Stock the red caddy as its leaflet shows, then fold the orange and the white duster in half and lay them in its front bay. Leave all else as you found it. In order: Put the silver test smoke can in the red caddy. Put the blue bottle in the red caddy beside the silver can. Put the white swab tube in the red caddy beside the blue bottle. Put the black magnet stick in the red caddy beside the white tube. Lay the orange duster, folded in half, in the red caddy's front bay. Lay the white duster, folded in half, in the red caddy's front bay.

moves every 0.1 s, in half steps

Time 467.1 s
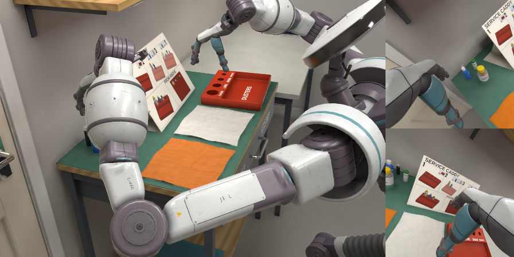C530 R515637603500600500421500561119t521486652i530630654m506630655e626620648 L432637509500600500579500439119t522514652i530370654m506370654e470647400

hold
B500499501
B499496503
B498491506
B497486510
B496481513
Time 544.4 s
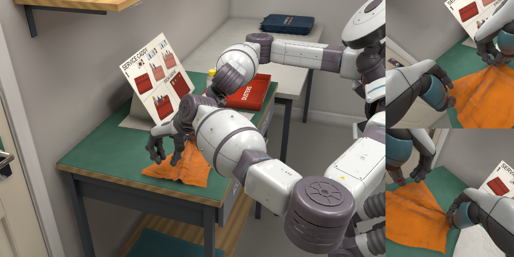C530 R498683548499600502403499525000t527567649i529585653m507549648e568639648 L479678509495600501585505448024t522464653i530420654m505419655e559632393

L520498492
hold
hold
hold
R500502500500496500500 L501506504t500502500i500498500m500498500
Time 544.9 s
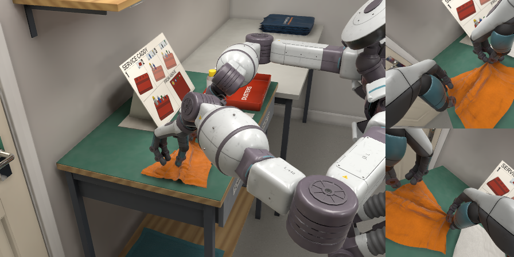C530 R498683548499600502403499525000t527567649i529585653m507549648e568639648 L481678508498600499585501448024t522464653i530420654m505419655e560631393

R499502503500490500500 L503512507t500506500i500494500m500495500
R497502503500488500500 L504520509t500509500i500491500m500492500
R498504505500488500500 L503526507t500511500i500490500m500490500
R499506503 L501534504t500511500i499489500m500489500
R501508502 L501538502t500511500i499489500m500489500
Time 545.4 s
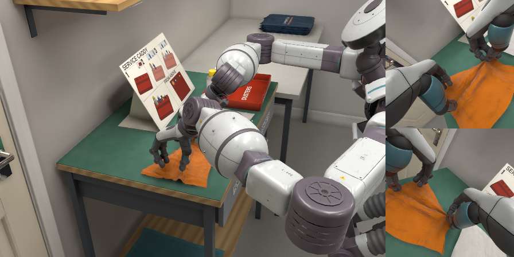C530 R497684549499600502401499517000t527567649i529585653m507549648e569640650 L482683510498600499585501448048t522476653i530408654m505408655e559632394

R500506500 L500536500t500511500i500489500m500489500
R500506500 L500530500t500512500i500489500m500489500
L500524500t500510500i500491500m500491500
L499518498t500506500
R499502498 L501514497i500498500
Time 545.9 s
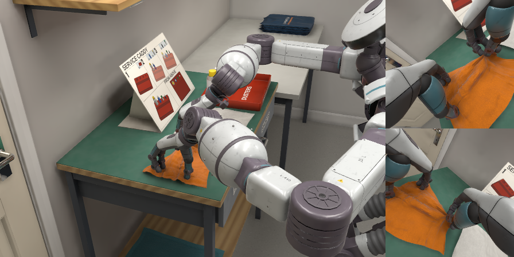C530 R497685549499600502401499517000t527567649i529585653m507549648e569640650 L482690510498600499585501448078t521491653i530392654m505393655e559635393

Li500499500
hold
hold
Lt500498500i500502500m501502499
Lt500494500i500505500m501505500
Lm500505500
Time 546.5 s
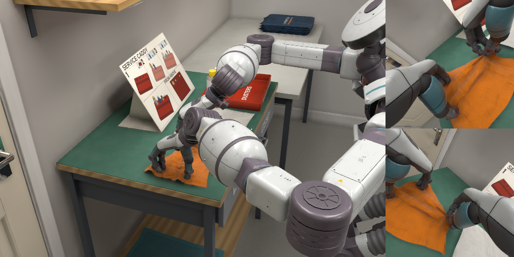C530 R497685549499600502401499517000t527567649i529585653m507549648e569641650 L482690509498600499585501448075t522490653i530394654m506395654e559635393

Li500506500m500505500
Li500505500m500505500
Lt500499500i500505500m500505500
Li500505500m500505500
Li500505500m500505500
R500500500 Li500505500m500505500
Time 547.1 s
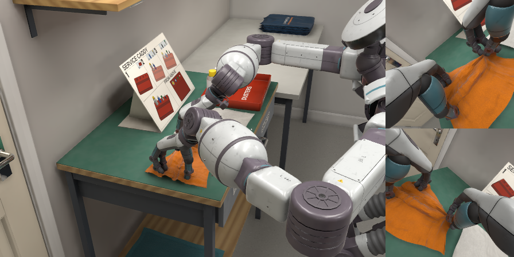C530 R497685549499600502401499517000t527567649i529585653m507549648e569641650 L482690510498600499585501448070t522491653i529400654m506401655e559635393

Li500505500m500505500
Li500505500m500505500
Li500505500m500505500
Li500505500m500505500
Lm500505500
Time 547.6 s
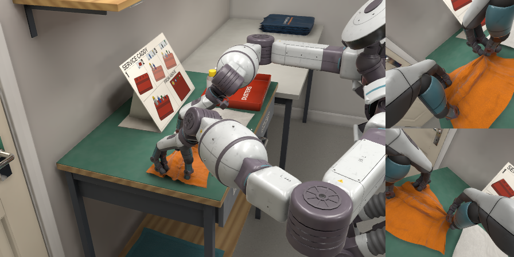C530 R497685549499600502401499517000t527567649i529585653m507549648e569641650 L482690510498600499585501448064t522491653i529404655m506408655e559635393

Li500505500m500505500
Li500505500m500505500
Li500506500m500505500
L500506500i500501500m500505500
Lm500505500
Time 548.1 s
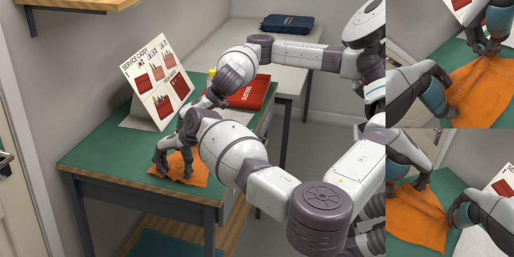C530 R497685549499600502401499517000t527567649i529585653m507549648e569641650 L482690510498600499585502448059t522491653i529405655m506417655e559635393

Lm500505500
Lm500505500
Lm500505500
Lm500505500
Lm500506499
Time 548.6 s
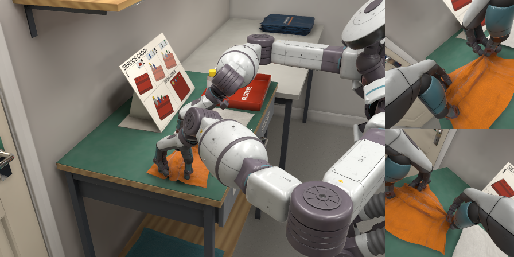C530 R497685549499600502401499517000t527567649i529585653m507549648e569641650 L482690510498600499585502448056t521491653i529405655m506424655e559635393

Lm500506499
Lt500489500i500506499m500503499
Lt501473498i500515497m500505497
Lt503459493i500525494m500510495
Lt503457491i500524494m500512495
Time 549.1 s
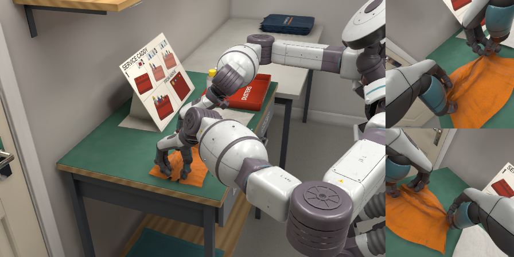C530 R498685549499600502401499517000t527567649i529585653m507549648e569641650 L482691509498600499585501448022t522469652i529420652m506432652e559635393

Lt503470491i500519495m501513497
Lt501483494i500513497m501512498
Lt501485494i500512496m501513497
Lt501482493i500514496m500513496
Lt501480492i500515495
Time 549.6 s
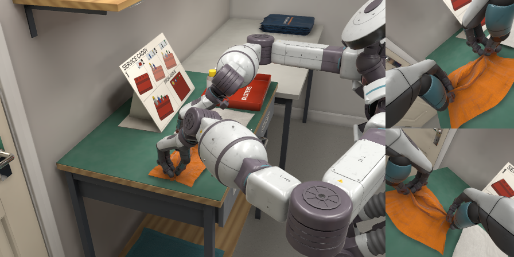C530 R497685549499600502401499517000t527567649i529585653m507549648e569640650 L482691510498600499585501448000t525453649i530433651m509440653e559635393

Lt500478491i499516494
Lt500476490i499517493
R500498500 L502500499
R500492500e501488502 L501488497t501475490i500517493
R500484500 L499474498
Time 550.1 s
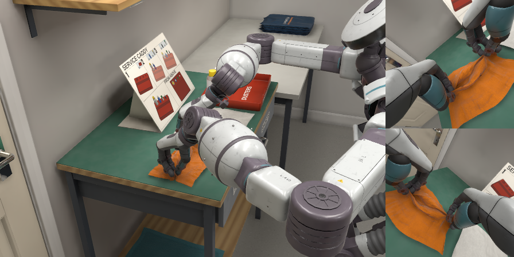C530 R497684549499600502401499517000t527567649i529585653m507549648e569640650 L482690510498600499585501448000t525454650i529434652m509441654e559635393

R500476500 L500458500t501474489i500517492
R500476500 L501450502i500518492e500478500
R500478500 L501454502e500482500
R500484500 L500466500e500488500
L500484500t501473489
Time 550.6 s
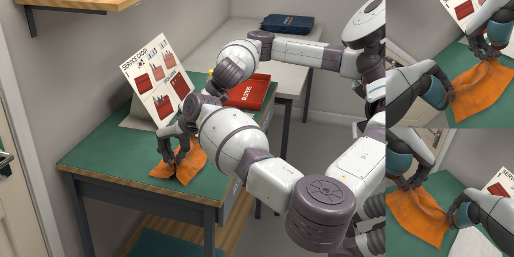C530 R497679549499600502401499517000t527567649i529585653m507549648e569637650 L482679510498600499585501448000t525454650i529435652m509442654e559631394

hold
hold
Li500519491
R501494502 L500496500
R501484502 L499484498
R500466500 L499468498t501473488
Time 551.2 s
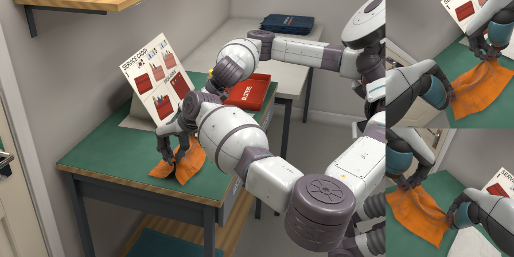C530 R497677549499600502401499517000t527567649i529585653m507549648e569636650 L482677510498600499585501448000t525454650i526434653m509442653e559631394

R500446500 L499446498
R501428502e502456499 L502428499
R501416504e500450496 L502414499
R505408507e504446500 L501408504
R508414516 L506414515
